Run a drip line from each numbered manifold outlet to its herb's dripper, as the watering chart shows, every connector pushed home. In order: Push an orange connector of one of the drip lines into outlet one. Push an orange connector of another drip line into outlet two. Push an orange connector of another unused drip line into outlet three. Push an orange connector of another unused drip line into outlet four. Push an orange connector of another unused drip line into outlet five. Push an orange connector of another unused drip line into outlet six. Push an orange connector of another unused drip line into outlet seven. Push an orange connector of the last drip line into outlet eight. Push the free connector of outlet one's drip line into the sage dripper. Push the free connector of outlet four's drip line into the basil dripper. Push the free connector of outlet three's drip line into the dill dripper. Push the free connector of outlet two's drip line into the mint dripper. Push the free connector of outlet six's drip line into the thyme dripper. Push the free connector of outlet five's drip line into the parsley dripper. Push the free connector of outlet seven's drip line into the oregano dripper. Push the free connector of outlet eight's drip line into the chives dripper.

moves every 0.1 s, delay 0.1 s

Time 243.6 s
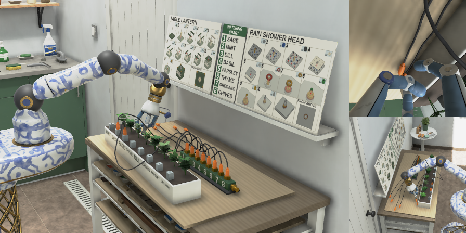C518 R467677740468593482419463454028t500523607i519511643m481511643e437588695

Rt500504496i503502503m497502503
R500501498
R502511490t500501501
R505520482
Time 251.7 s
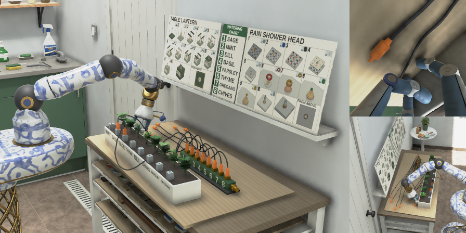C518 R461686748473594478429466439038t500528602i523513647m477513647e438593699

R511501505502510496500i501499500
R515500506503512495500m500499500
R514499507504513494500i502496500m499496499
R508493504506509495500i502495500m499494499
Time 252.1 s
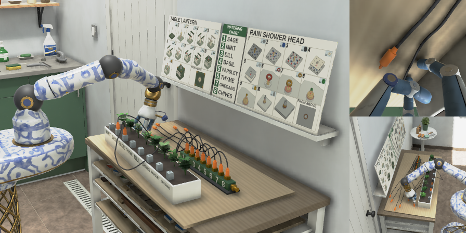C518 R465686750476596484419471449039t500528602i523515647m477515647e438593699

R500486501507504495500i502494500m499494499
R495481503509501494500i500499500m500499500
R493480507509501493500i499502500m501503500
R495487505506501496500i498503500
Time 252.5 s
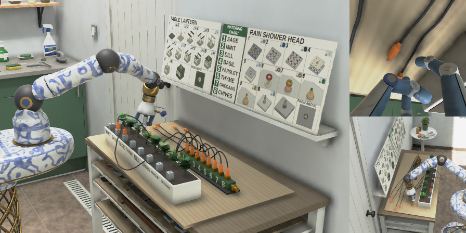C518 R466680752483599496414484451038t500528602i525510647m476510646e436586693

hold
R500500501
Ri500501500
hold
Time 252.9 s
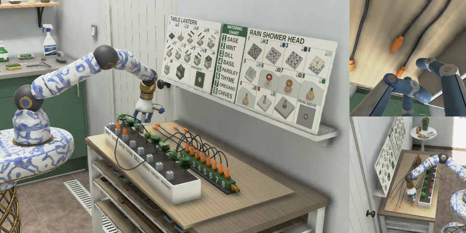C518 R465678754486599500413487451038t500528602i523513647m477513646e435582690

hold
hold
hold
R499500502502499498500t500480519i497498486m503499487
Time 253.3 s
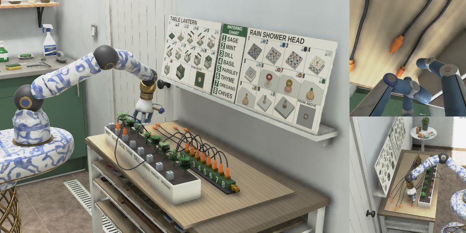C518 R465678754485599500414487451038t500528602i523513647m477513646e435582691

R497501504503497496500t500452529
R496502504504497495500t500456524
R496502504504497495500t500471512
R497501504504497496500t500488504
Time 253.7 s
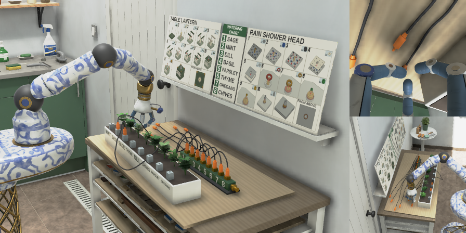C518 R464679755491600504415494448024t500484630i520511633m481511633e434580689

R497501504503497496500
R498501503t500498500
R499501501501500499500
R500500500
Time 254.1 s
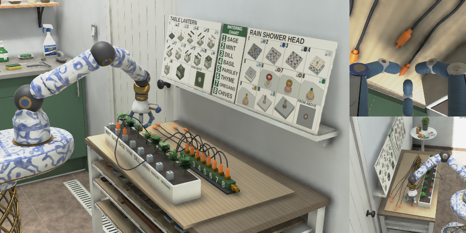C518 R463679757495600507416500445030t500477633i520511633m480512633e433578689

hold
R499501501
R491511505502500501500
R485521509504499502500
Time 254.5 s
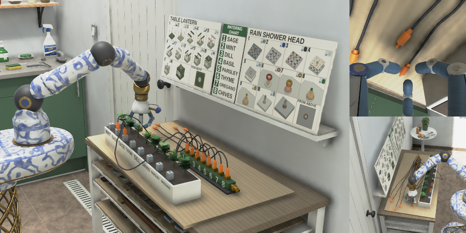C518 R463680757495600508416501446030t500477633i520511633m480512633e433578688

R488520507
R495513502501500501500
R499508500
R500506500
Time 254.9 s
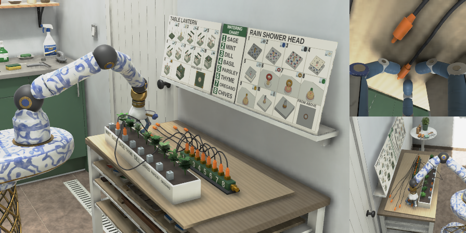C518 R458687760493599511417500445030t500477633i520511633m480512633e434581690

hold
hold
R500500500t500503500i498499500m503498499
R500499500t500505500i496498500m505497499
Rt500505500
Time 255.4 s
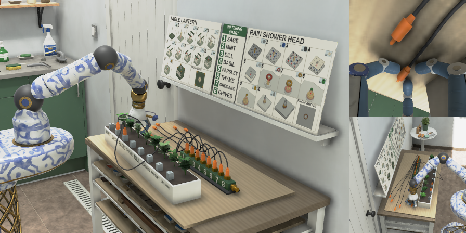C518 R459688760493599511416500445029t500478633i520511632m481511633e435582690

Rt500504500i496498500m504497500
R500500500t500503500i496498500m504498500
Rt500504500i496498500m504498500
R500501500t500499500i496498500m500499500
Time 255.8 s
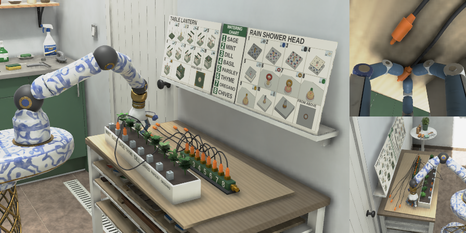C518 R459688760493599511417500445018t500483633i515509632m486508633e435582690

R500502500t500502498i497498498m503497497
Rt500508494i490494492m511493491
Rt500515490i484490486m518489485
R500501500t500516489i482489484m519488483
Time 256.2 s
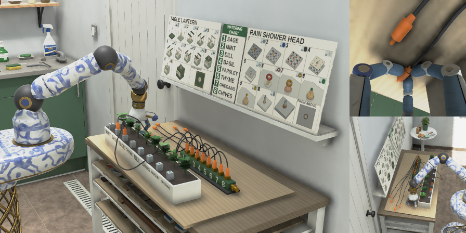C518 R459689760493599511416500445013t500484632i511507631m489508631e435582690

R500500500t500514491i486490487m514488487
R500495500t500511494i489492492m507490493
R500490500
R500485498t500512494i489492491
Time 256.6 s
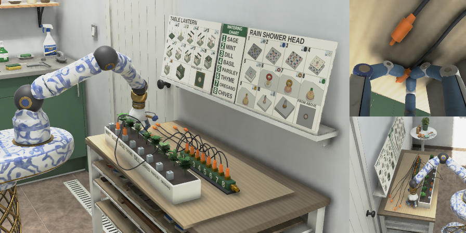C518 R459688760493599511416500445008t500485631i509507630m496509629e435582690

R501482497m507489492
R501487498
hold
hold
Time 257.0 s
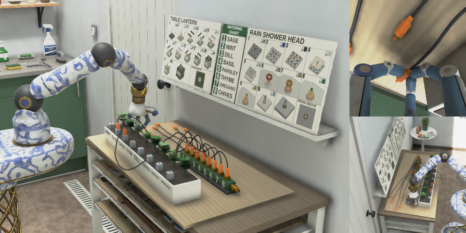C518 R459682759493599511416501445008t500485632i509507631m496509630e433579688

R500500500
R500498499
R502490499501497497500
R503479498502493493500
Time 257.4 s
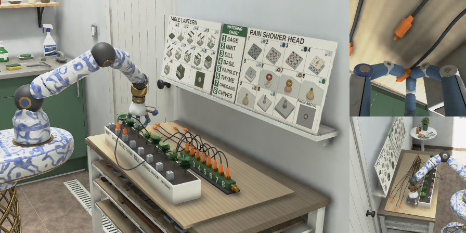C518 R459682759493599511416501445008t500485632i509507631m496509630e433579688

R505469496503490490500
R507464494504488488500
R508462492504487487500
R508462489504487486500t500513492i487491489m509488490
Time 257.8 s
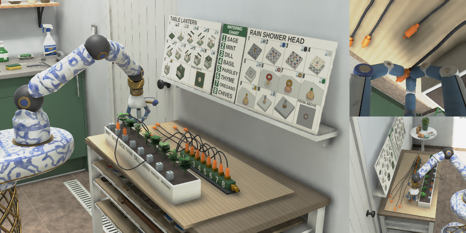C518 R461670758505599515426514435008t500485632i509507631m496509630e428569683

R509464486503488486500t500513493i488491490m508489491
R509465484503489486500t500513492i487490489m509488490
R509466481503489485500t500513493i488491490m508489491
R510467477503489485500
